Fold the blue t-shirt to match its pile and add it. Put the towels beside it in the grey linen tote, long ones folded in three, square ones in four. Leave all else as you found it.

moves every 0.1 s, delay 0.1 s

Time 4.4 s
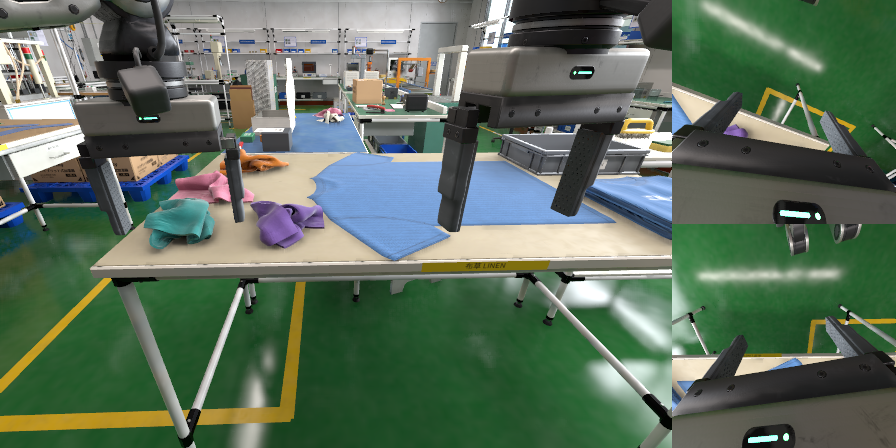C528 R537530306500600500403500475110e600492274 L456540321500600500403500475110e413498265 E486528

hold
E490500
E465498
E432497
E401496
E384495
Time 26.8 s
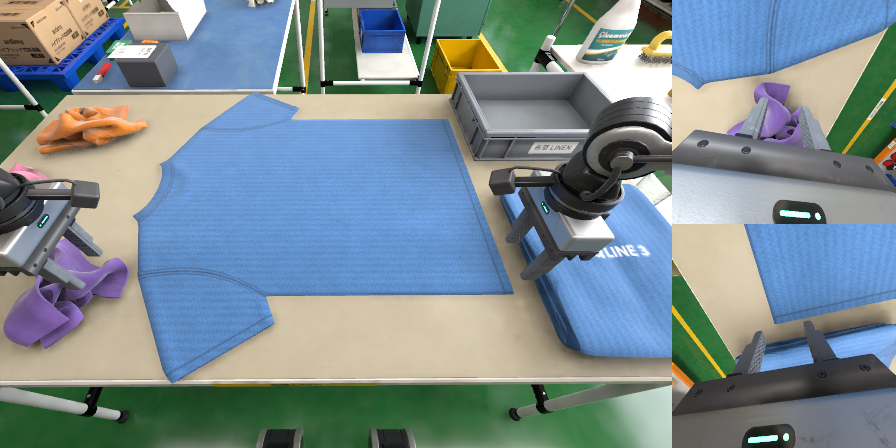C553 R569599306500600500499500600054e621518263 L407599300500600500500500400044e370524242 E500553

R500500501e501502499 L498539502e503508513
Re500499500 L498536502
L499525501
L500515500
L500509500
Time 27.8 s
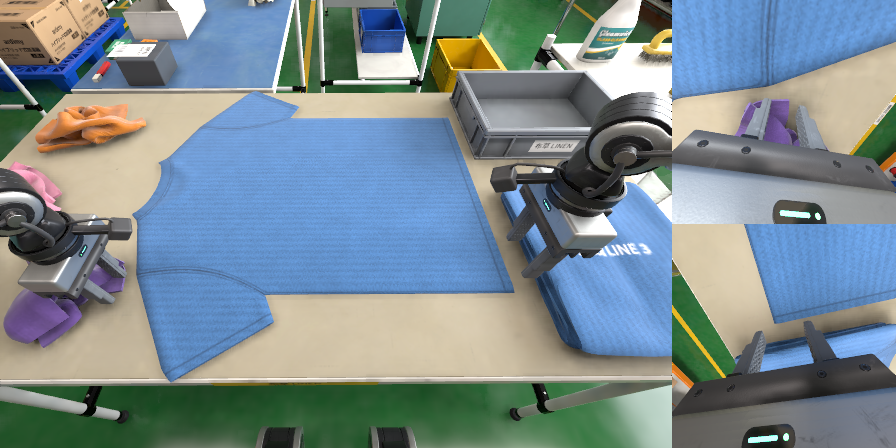C553 R569597307500600500499500600054e620517263 L406616301500600501500501400036e371527248 E500553

L500505499503500500494
L500504499507500499486
L500504498505500499500
L500503498501500500492
L500503498
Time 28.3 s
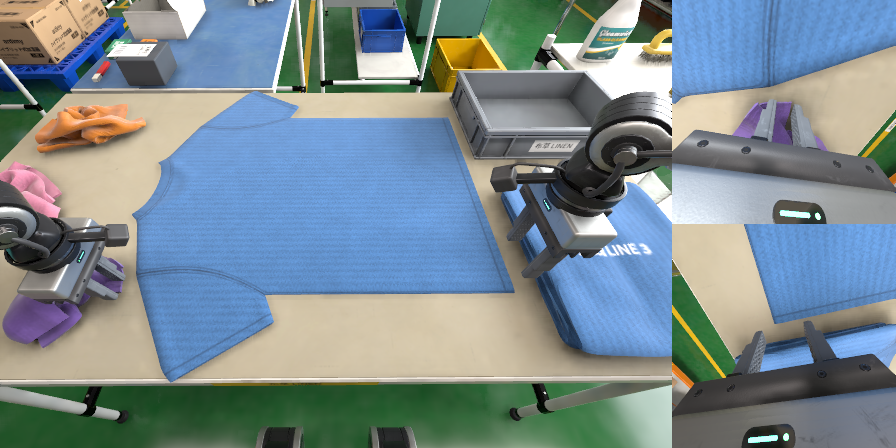C553 R569597306500600500499500600054e621517263 L406617301500600509500509400015e371527244 E500553

hold
L500502499499500499493
L500502499499500500493
hold
hold
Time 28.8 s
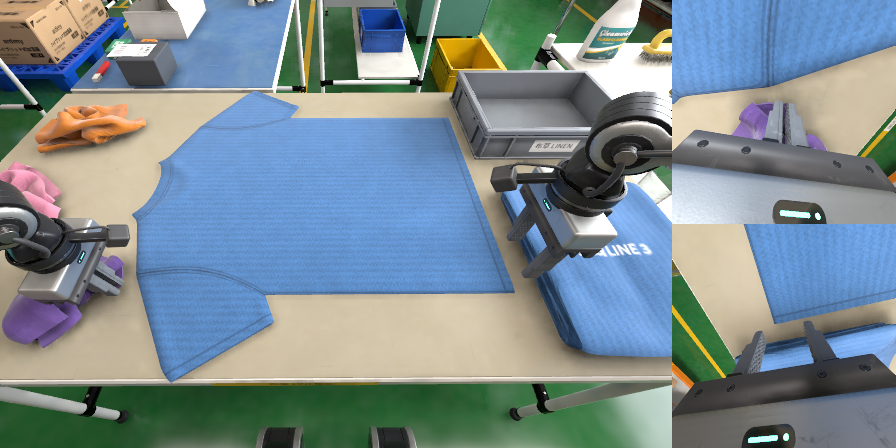C553 R569597306500600500499500600054e621517263 L406617301499600508500508400006e371527245 E500553

hold
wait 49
L497483501497500499500
L494463503495500500500
L494452505495500500495
L495455504495500500500
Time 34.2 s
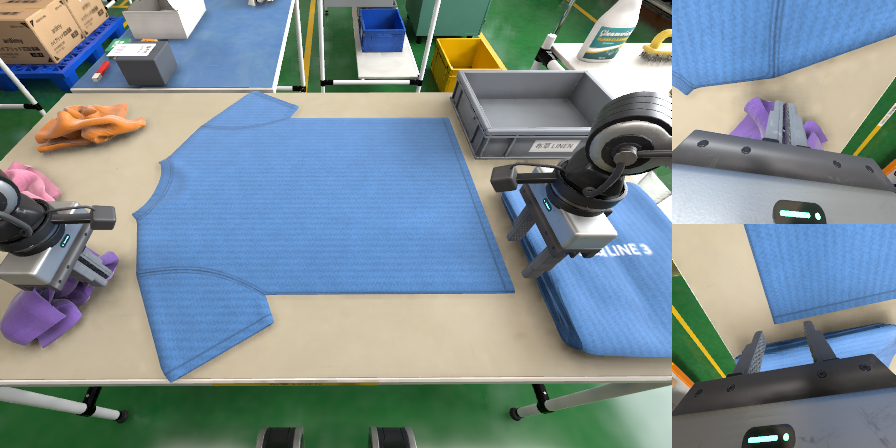C553 R569597306500600500499500600054e621517263 L404604302500600503500503400004e370525242 E500553

L497472503
L498490502498500500500
L499499500
hold
hold
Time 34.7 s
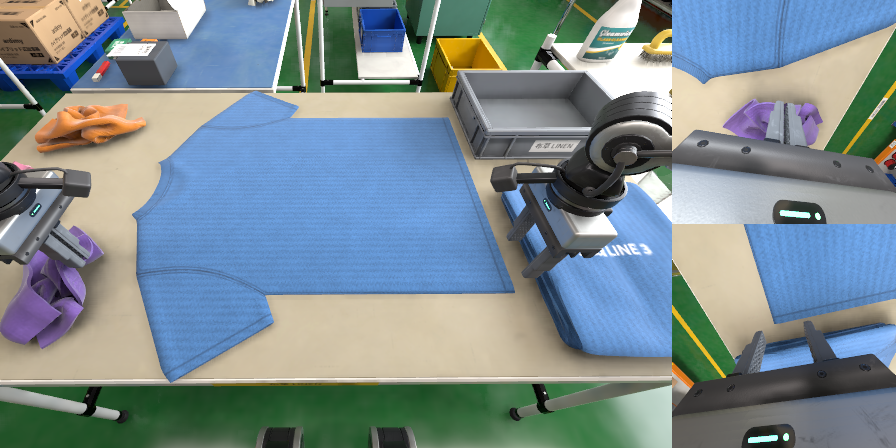C553 R569597306500600500499500600054e621517263 L403597303500600500500500400004e370525241 E500553

hold
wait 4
L499497500
L494483502
L488468503
L484460503
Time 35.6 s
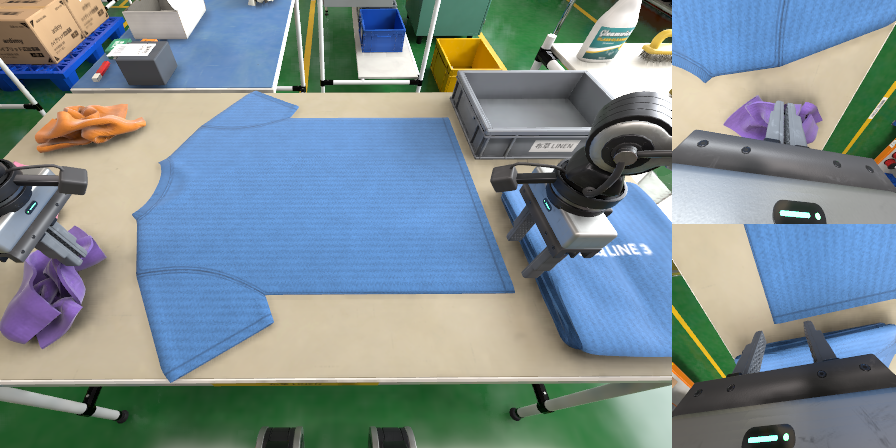C553 R569597306500600500499500600054e621517263 L402592304500600500500500400004e370524239 E500553

L483459502
L483459503
L484460503
L484460503
L484461504500500501500
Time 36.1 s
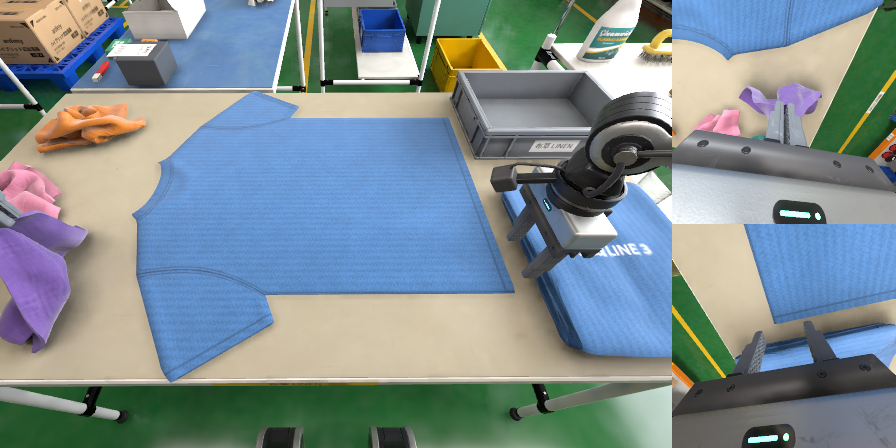C553 R569597306500600500499500600054e621517263 L393570305500600500500500400004e370523237 E500553

L484466513503500502500
L483473523506500503500e502490510
L482477528508500504500e503488512
R500500500 L483477528508500504500
L483477527509500504500
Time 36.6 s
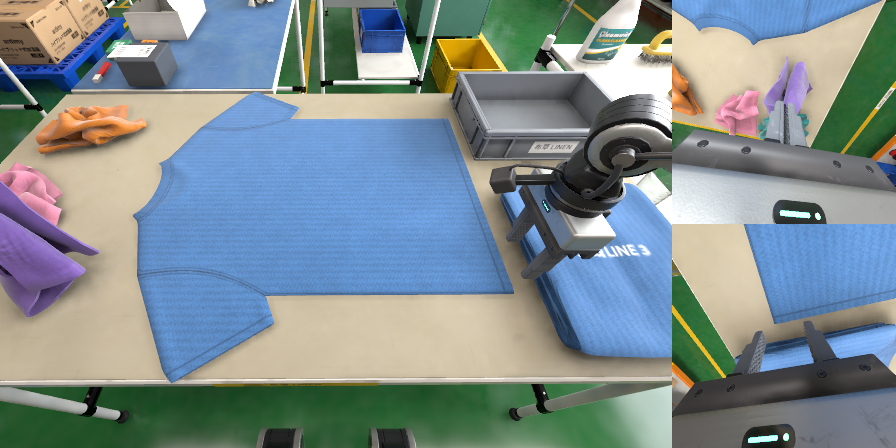C553 R569598306500600500499500600054e621518263 L384555314496600509500509400004e371519242 E500553

L484478526508500503500
L489486516506500502500
L496495506
L499500500501500501500
L500500500
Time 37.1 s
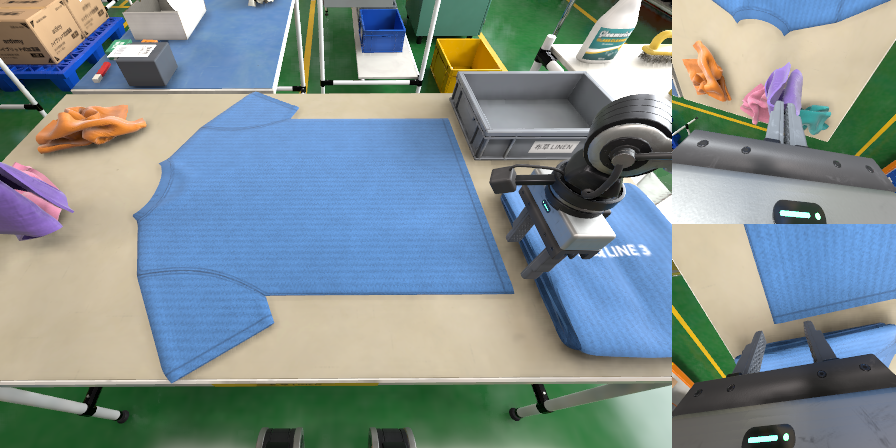C553 R569598306500600500499500600054e621517263 L378548323492598518500518402004e372517245 E500553

hold
hold
hold
hold
hold
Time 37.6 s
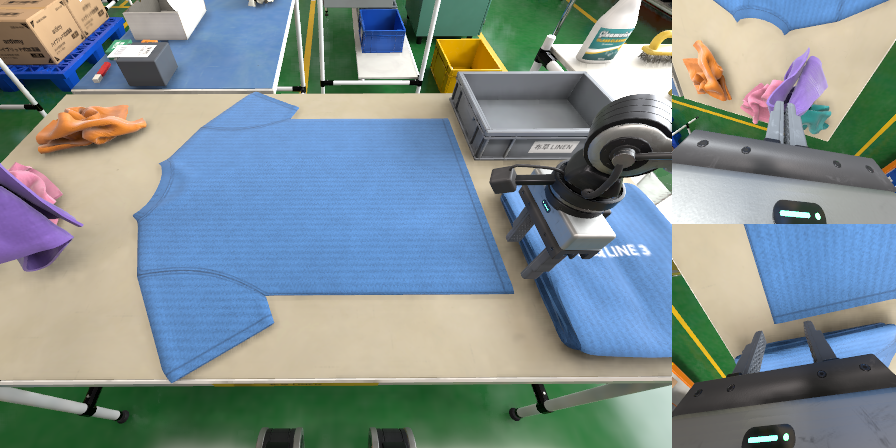C553 R569598306500600500499500600054e621517263 L378548323492598518500518402004e372517246 E500553

hold
hold
hold
hold
hold
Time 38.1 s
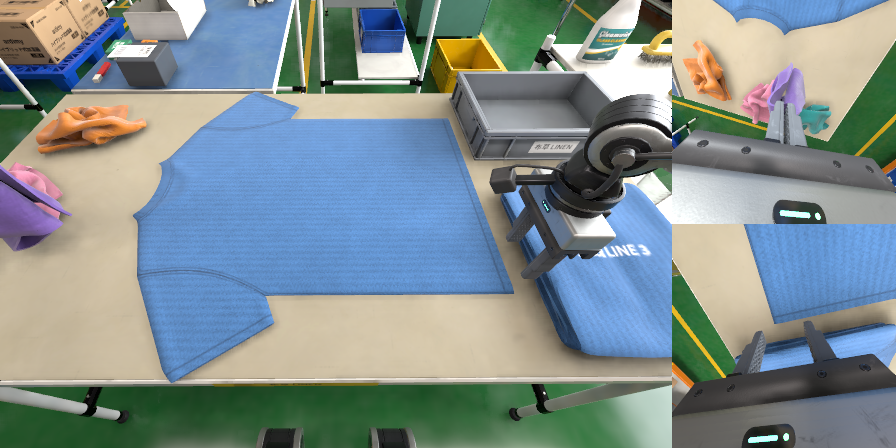C553 R569598306500600500499500600054e621517263 L378548323492598518500518402004e372517246 E500553

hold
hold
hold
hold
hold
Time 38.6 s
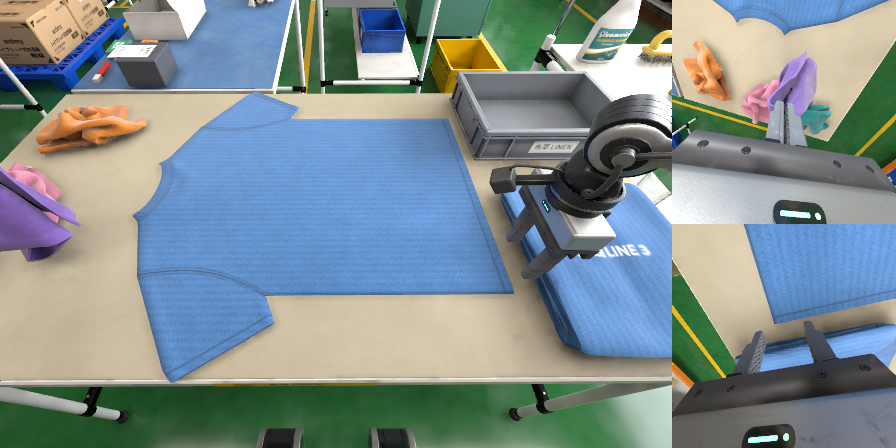C553 R569598306500600500499500600054e621517263 L378548323492598518500518402004e372517246 E500553

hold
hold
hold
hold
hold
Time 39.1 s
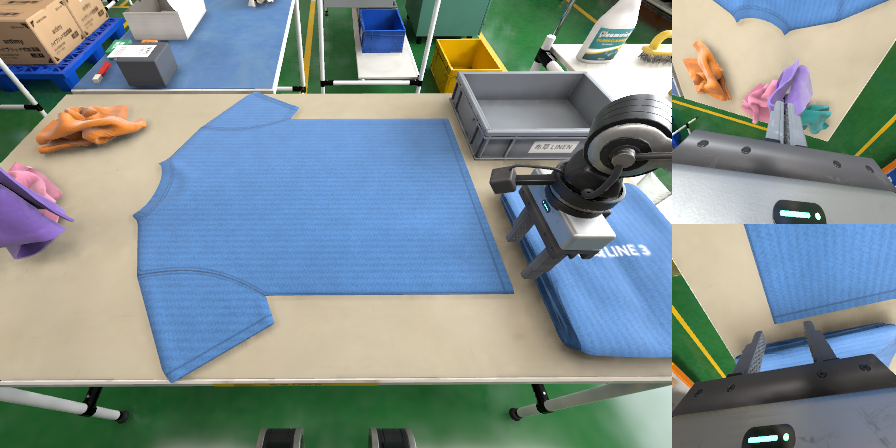C553 R569598306500600500499500600054e621517263 L378548323492598518500518402004e372517246 E500553

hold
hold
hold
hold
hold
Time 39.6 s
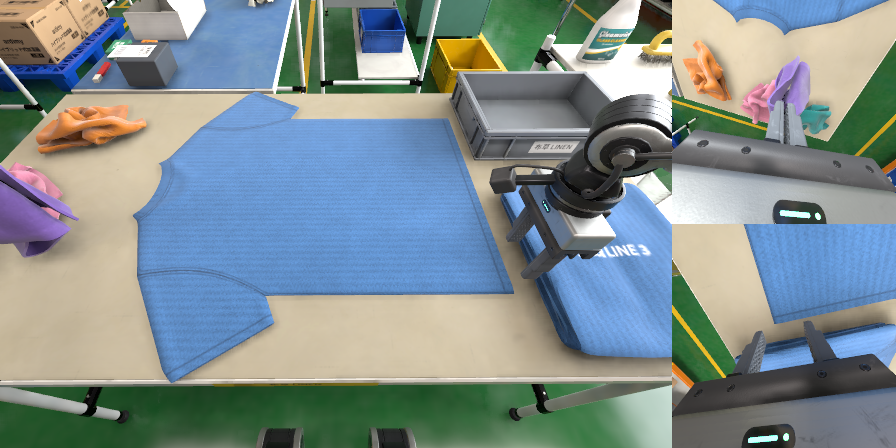C553 R569598306500600500499500600054e621517263 L378548323492598518500518402004e372517246 E500553

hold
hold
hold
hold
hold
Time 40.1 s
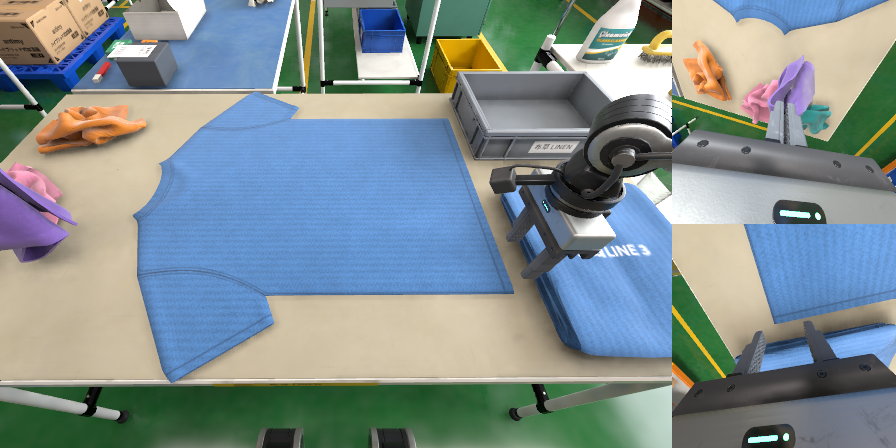C553 R569598306500600500499500600054e621517263 L378548323492598518500518402004e372517246 E500553

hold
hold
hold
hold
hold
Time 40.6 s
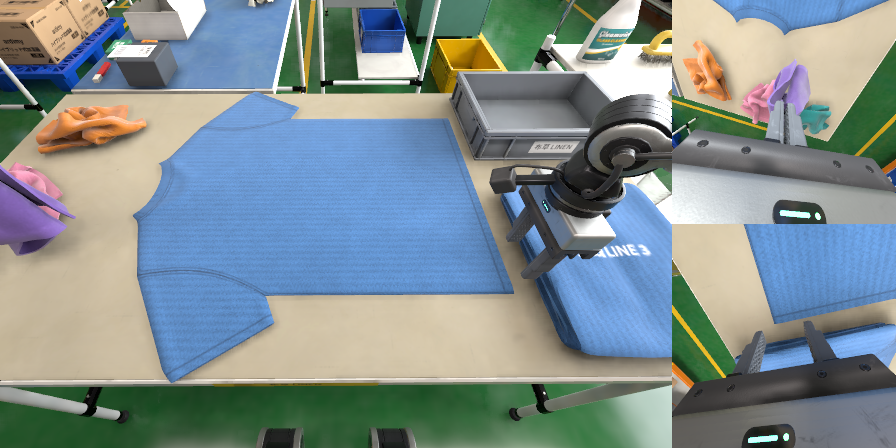C553 R569598306500600500499500600054e621517263 L378548323492598518500518402004e372517246 E500553

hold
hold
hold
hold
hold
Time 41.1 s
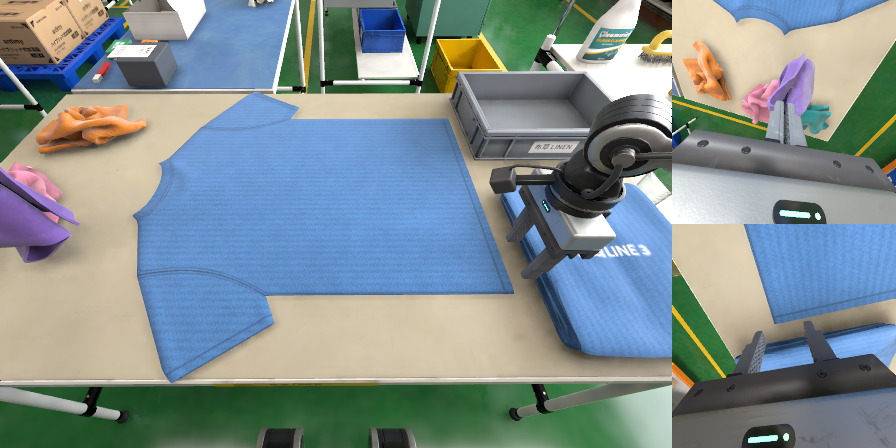C553 R569598306500600500499500600054e621517263 L378548323492598518500518402004e372517246 E500553

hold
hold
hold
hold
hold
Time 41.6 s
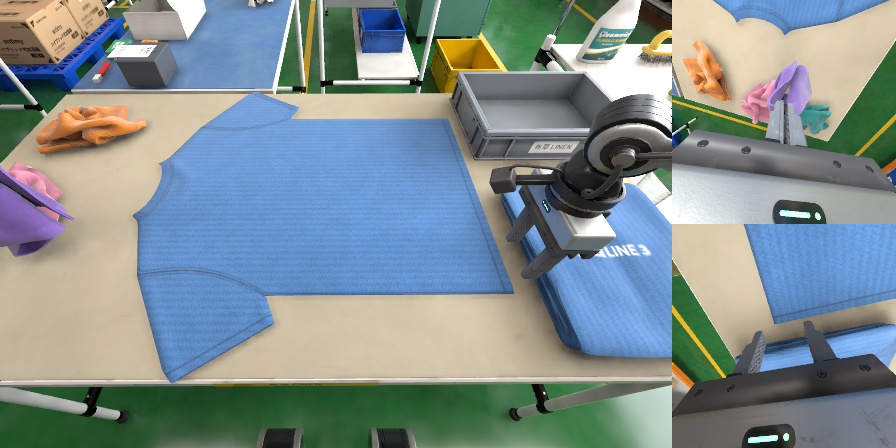C553 R569598306500600500499500600054e621517263 L378548323492598518500518402004e372517246 E500553

L500508511503500501500
L499517522504500502500
L499521527505500502500
L499520527506500502500
L498520526506500502500
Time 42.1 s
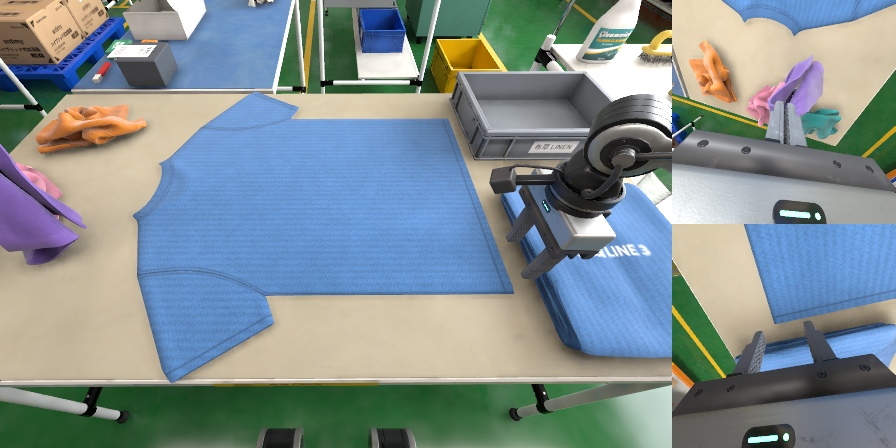C553 R569598306500600500499500600054e621517263 L378555332490597523499523403004e373517250 E500553

L498520526505500502500
L498520527505500502500
L499521527506501502500
L500523525506501502500
L500526524507500503500
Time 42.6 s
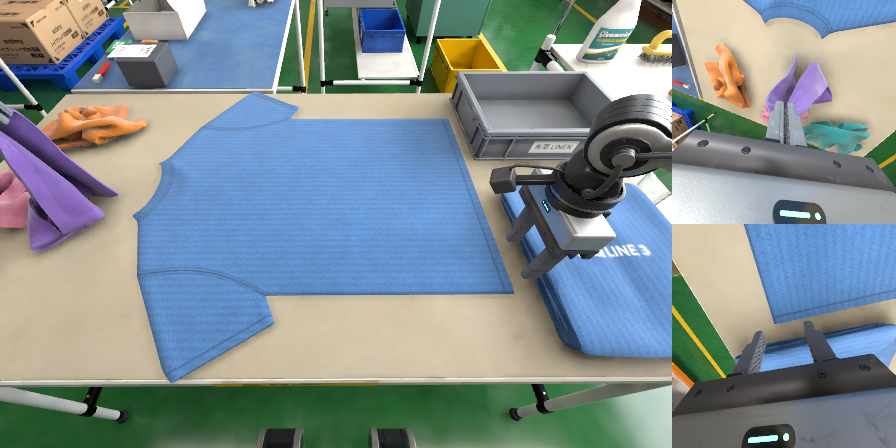C553 R569598306500600500499500600054e621517263 L377566346486594532498532405004e375518258 E500553

L500527523507500503500
L500528523507500503500
L500528523507500503500
L500528523507500502500e508505516
L500527523507500502500e509505517
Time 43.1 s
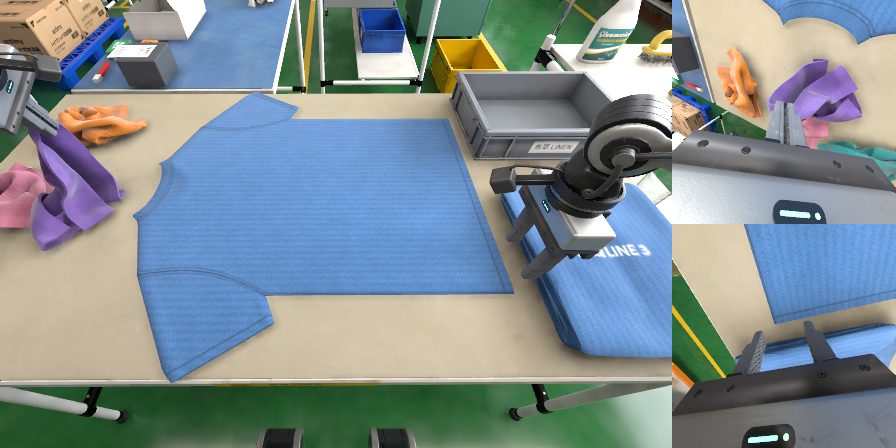C553 R569598306500600500499500600054e621517263 L377581358482589542496542409004e379522265 E500553

L500526523507500503500e509509517
L499529521507500503500
L498530519507500503500
L498531518507500503500
L498531518507500502500
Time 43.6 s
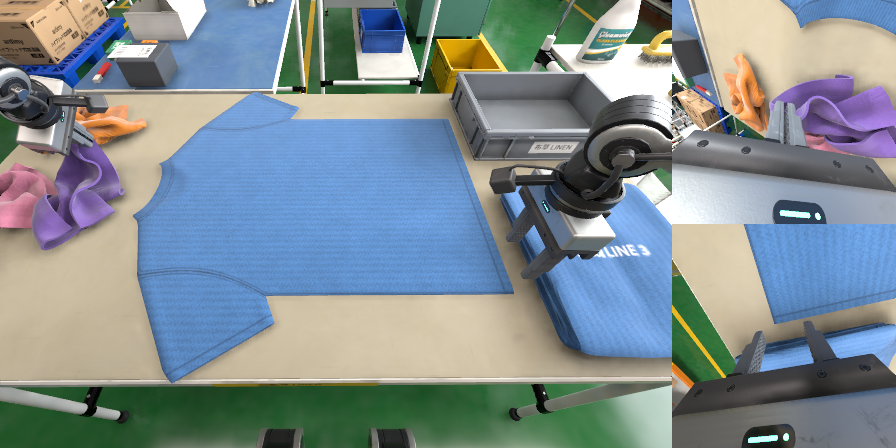C553 R569598306500600500499500600054e621517263 L376596369477582552494552415004e384529273 E500553

L498531517507500502500
L498529516506500503500
L499518510504500502500
hold
hold
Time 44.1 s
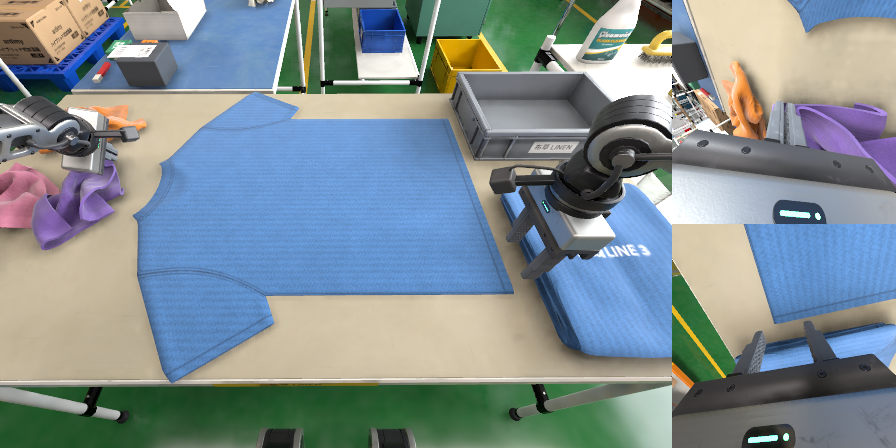C553 R569598306500600500499500600054e621517263 L376609377474576559492559420004e390536279 E500553

hold
hold
hold
L500500500500500500515
hold
hold
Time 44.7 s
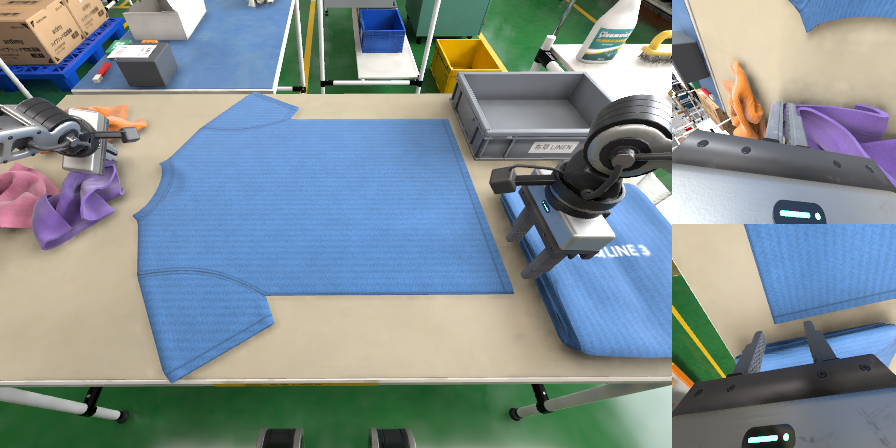C553 R569598306500600500499500600054e621517263 L376609377475576559492559420019e390536279 E500553

hold
L500500500500500500519
hold
hold
hold
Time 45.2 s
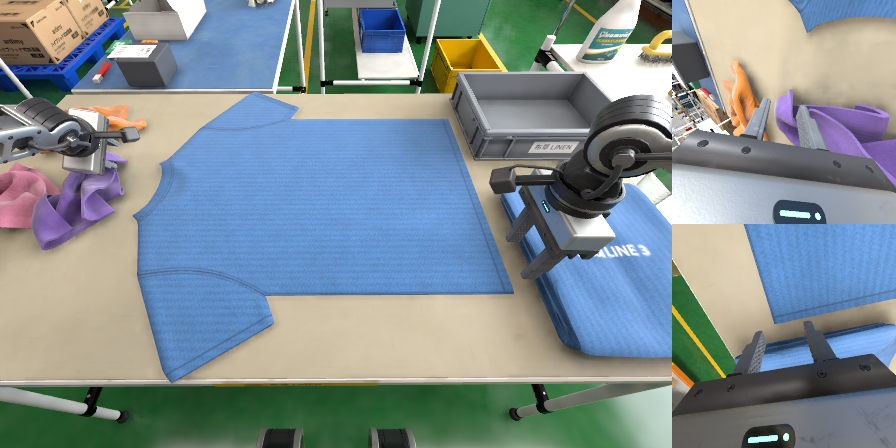C553 R569598306500600500499500600054e621517263 L376609377475576559492559420038e390536279 E500553

L503491496497500499500
L509475488492500497500
L513462481489500495500
L515458479488500495500
L512468484490500496500
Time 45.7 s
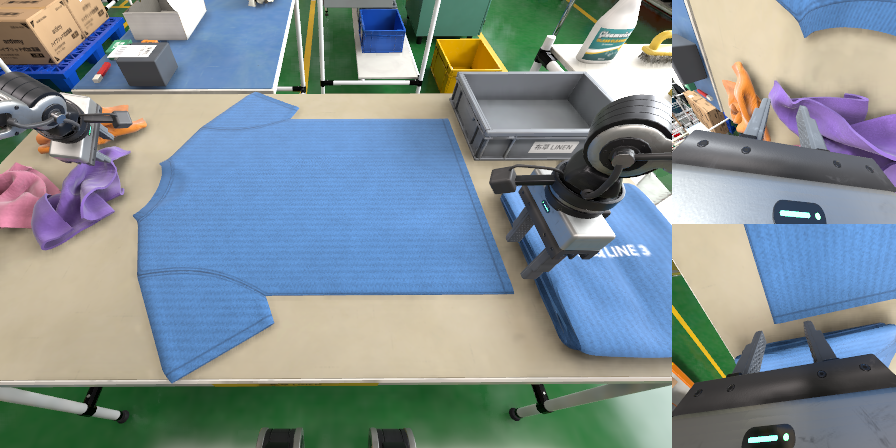C553 R569598306500600500499500600054e620517264 L380598371478584550495550414038e385528275 E500553

L506484492
L501497497498500499500
hold
hold
L512501485497500499500
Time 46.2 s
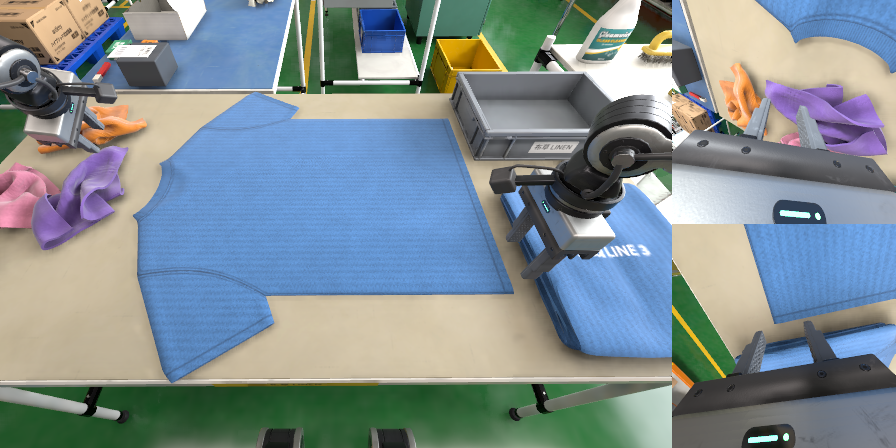C553 R569598306500600500499500600054e621517263 L382592368481588544496544410038e384526274 E500553

R500501500500500500497 L523501469494500498500
L528500462493500497500
R499502500 L528500462493500497500
L528501462493500497500e492493485
R499501500500500500496 L528501462493500497500
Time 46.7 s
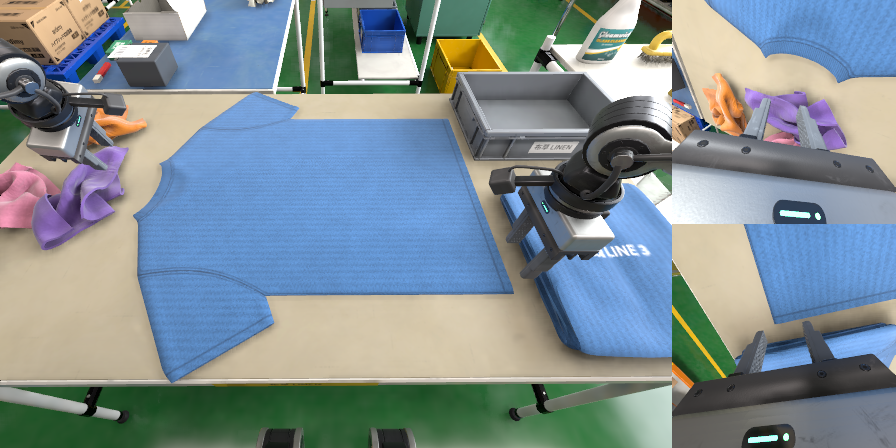C553 R568599306500600500499500600051e620518264 L394592352485592535497535406038e379523265 E500553

R500501500 L529501461492500496500
R500501500 L528501461492500496500
R499502500 L528501462493500497500
R499502500500500500496 L528501462493500497500
L528501462492500497500
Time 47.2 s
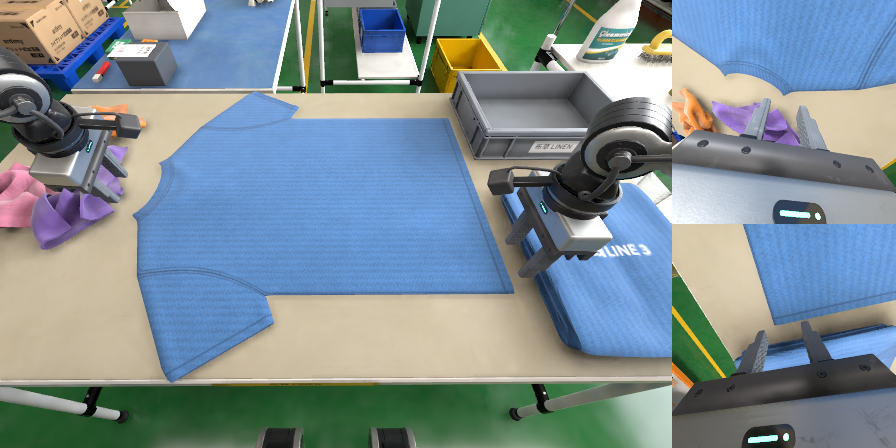C553 R568599306500600500499500600043e620518264 L409592332490597523499523403038e376523259 E500553

R500501500 L528501462492500497500
L528501462492500497500
R499501500500500500497 L528501462493499497500
R499502500 L528501462493500497500e500499500
Re501504499 L528501462493500497500e500497502
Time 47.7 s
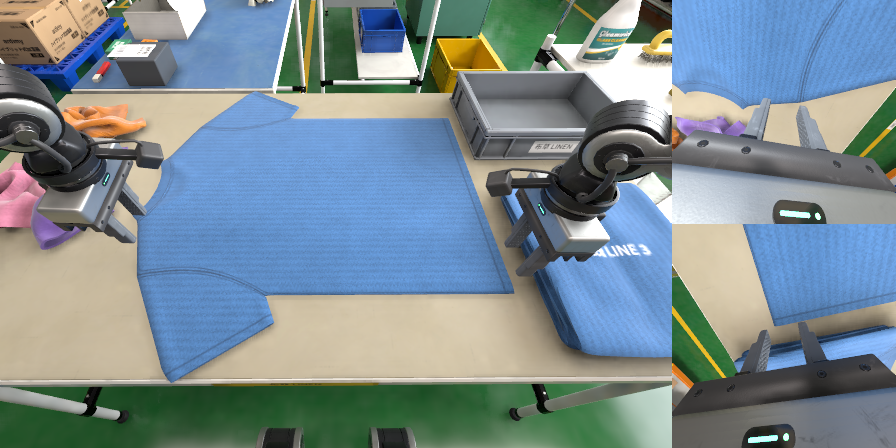C553 R568600306500600500499500600040e620518265 L424592311495599511500511401038e375523258 E500553

R500501500 L528501462492500497500
R500503499 L527503463493500497500
R499507500 L523511466496500498500
R500512500500500500497 L519522469498500499500
R500515501 L518527472
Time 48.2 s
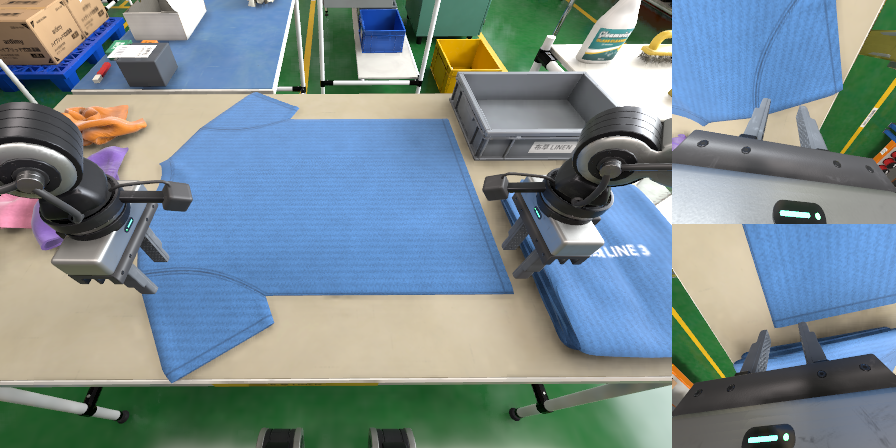C553 R568603306500600500499500600039e620520265 L438596292499600501500501400038e376525260 E500553

R500516501 L517527472
R500516500 L517527472
R500515500 L516527474e509514515
R500516500e499511502 L510523483e507511511
R501517500 L503519494e504508506
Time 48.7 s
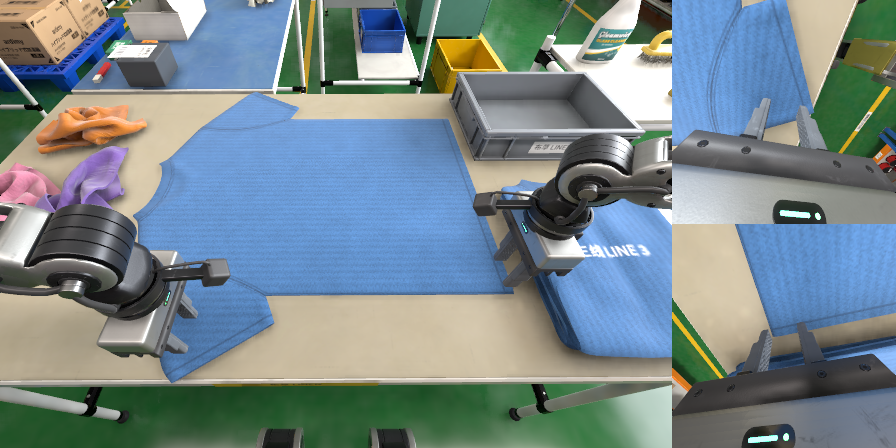C553 R568611307500600500499500600037e619524268 L447611278499600500500500400038e380532267 E500553

R500518500 L500518499
R500516501 L500516500
R500510500 L500510500
hold
hold
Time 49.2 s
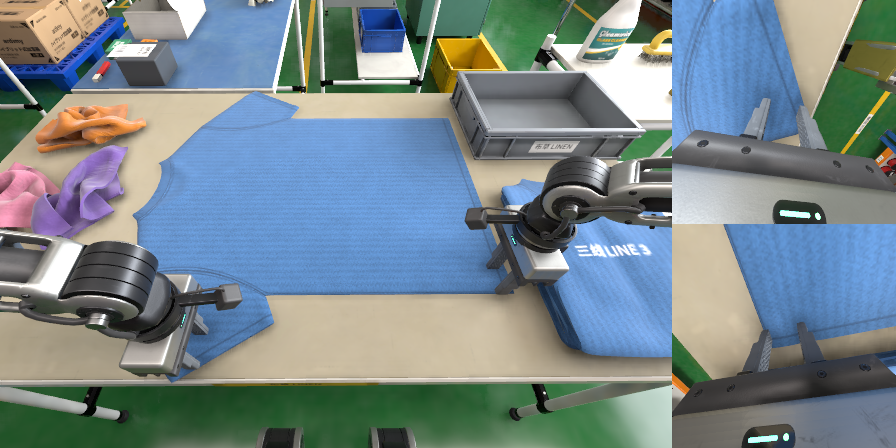C553 R568617307500600500499500600037e618527269 L447617278499600500500500400038e381534269 E500553

R500503501 L500502502
R500502502500500500495 L500502504500500500494
R500502503 L500502505
R501503504499500500493 L499502506500500500493
R501502504 L499502506
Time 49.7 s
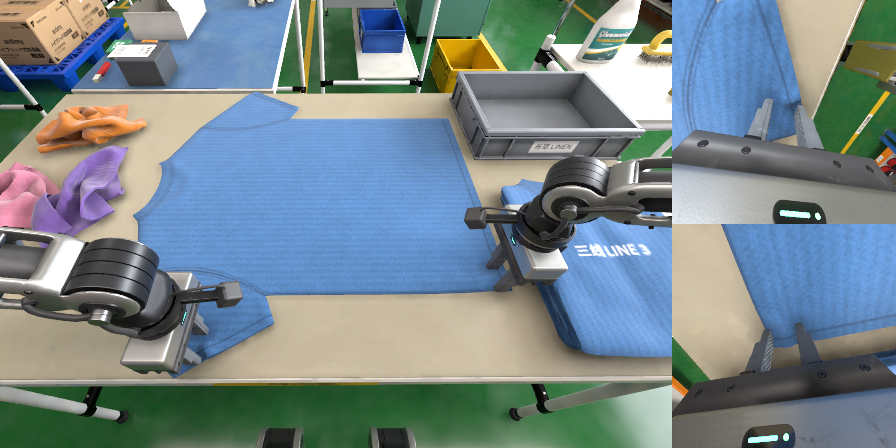C553 R568617308500600501499499600025e617527270 L447617279500600500500500400025e382534269 E500553

R501502504499500500494 L500502505500500500494
R500503504 L500502505
R500503504500500500494 L500502505501500500493
R500502504 L499502506
R501502504500501500497 L499502505
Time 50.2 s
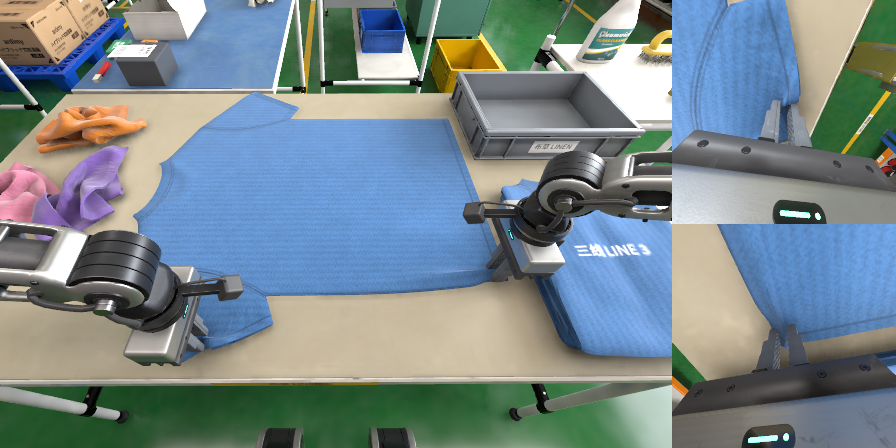C553 R568617310500600500499500600012e617527271 L447617281500600500500500400013e382534269 E500553

L499502504
R500503501499500500503
L500502502
R500503500500500500494 L500502502500500500494
R500503500500500500494 L500502501500500500494
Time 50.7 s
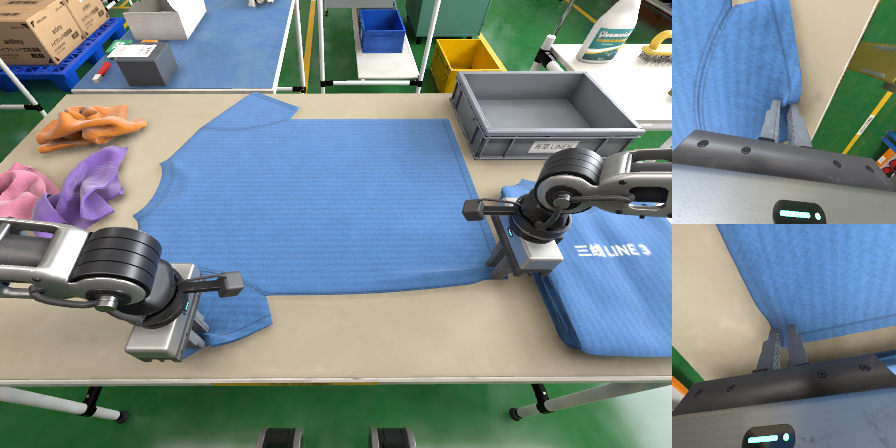C553 R568617311500600500499500600011e617527271 L447617282500600500500500400012e382534270 E500553

L499502501500500500495
hold
hold
R501503500499500500490
hold
hold
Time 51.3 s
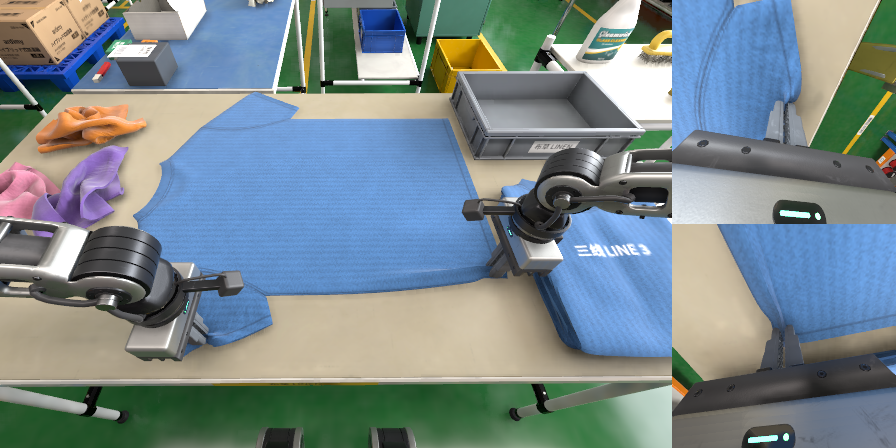C553 R568617311499600500499500600004e616527271 L447617282500600500500500400005e382534269 E500553

R500503499500500499500
hold
hold
hold
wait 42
R501498500 L500491503
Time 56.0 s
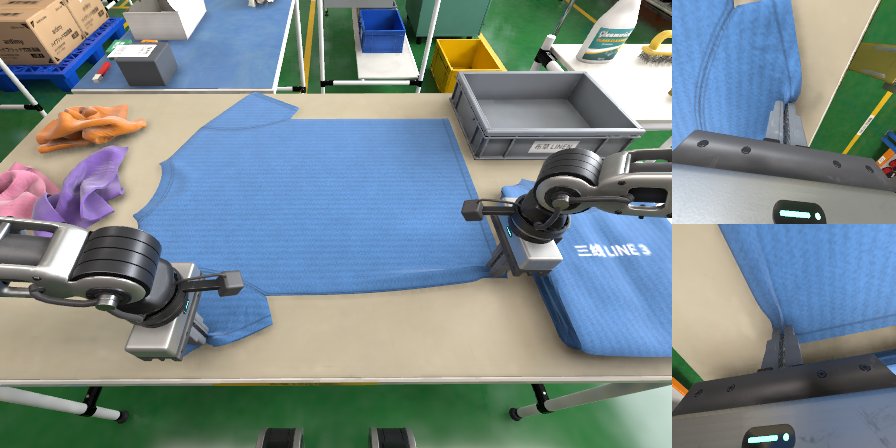C553 R568617311500600501499499600004e616527271 L447617282500600500500500400005e382534269 E500553

R501493501 L500480506
R500489502 L500474507
R500488502 L499475506
R500493501 L500485504
L500495502
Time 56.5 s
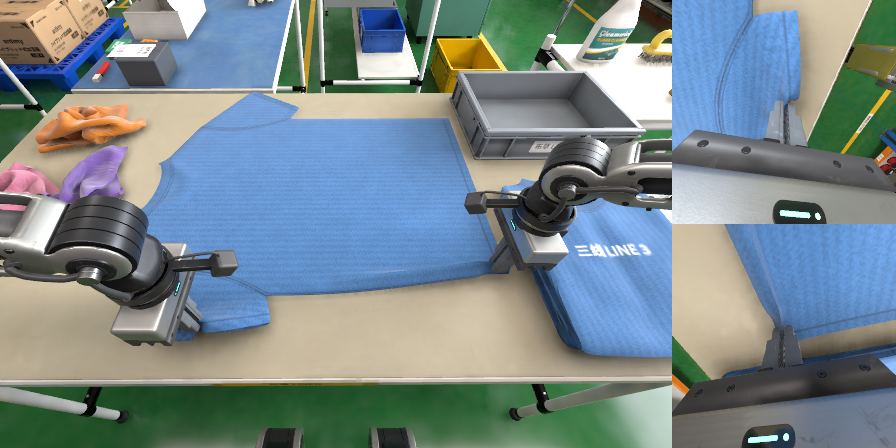C553 R568613312500600500499500600004e617525270 L447607284500600500500500400004e380529268 E500553

hold
L500500500
R500500500
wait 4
R500493504 L500484507
R500486509 L500468515e499483501
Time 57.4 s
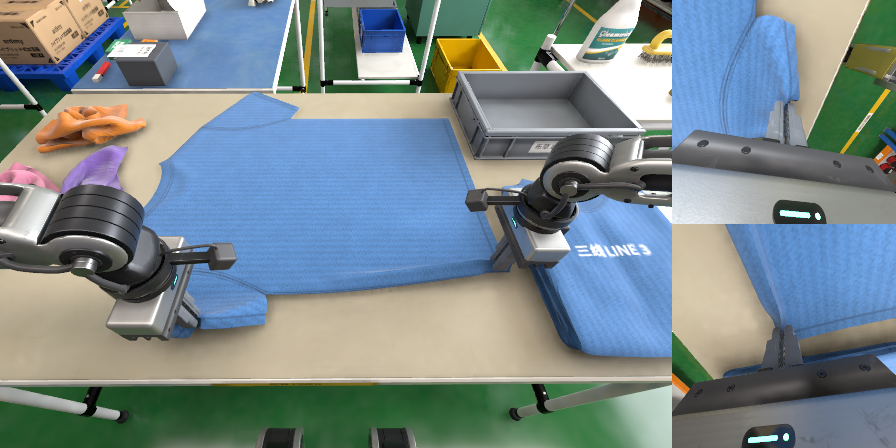C553 R568613312500600500499500600004e617525270 L447606284500600500500500400004e380528268 E500553

R500483511e499497502 L500461522e501479502
R500485511e498492503 L500464527e501487502
R501487511 L500468533e505485507
R500488514 L500472538
R500490515 L501475542
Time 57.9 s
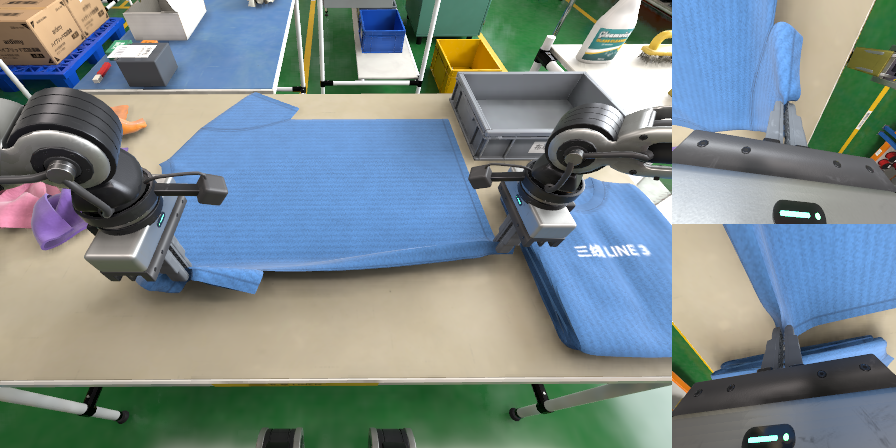C553 R568604318500600500499500600004e616522272 L447587299500600500500500400004e382519271 E500553

R500492516 L501481543
R500494514 L500488538
R499497511 L500494531
R500498510 L500496527
R500498510 L500497527
